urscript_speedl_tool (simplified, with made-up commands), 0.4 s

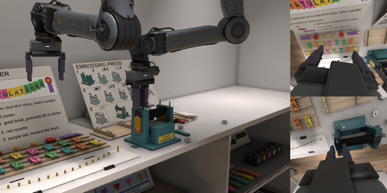R -17 261 1145, -1 100 1, 71 0 70, 26. L -337 160 1120, -7 99 7, 88 3 46, 94. Base. Camera 413, 0 20 98, 100 -1 0

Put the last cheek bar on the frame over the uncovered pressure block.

right: speedl(in_tool([-0.014, 0.128, -0.076, 0.00, 0.20, 0.03]), a=5)
right: rq_move(185)
left: speedl(in_tool([0.000, 0.000, 0.000, 0.00, 0.00, 0.00]), a=5)
left: rq_move(0)
set_base([0.000, 0.000, 0.000])
